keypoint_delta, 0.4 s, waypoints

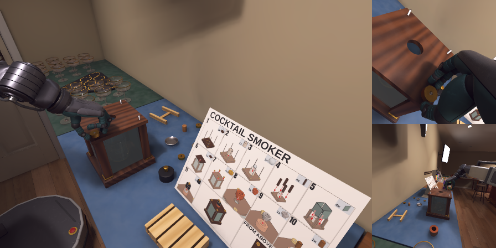R -282 380 522, 1 100 -1, 74 -1 67, 34, tips 15 23 122, 24 72 123, 7 72 122, -8 32 78, -18 32 70. Base. Camera 1457, -1 56 83, 100 2 0

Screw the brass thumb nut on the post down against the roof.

R499499501506501505496501495t500501500i500493500m500493500r500500499l500500500 B500500500
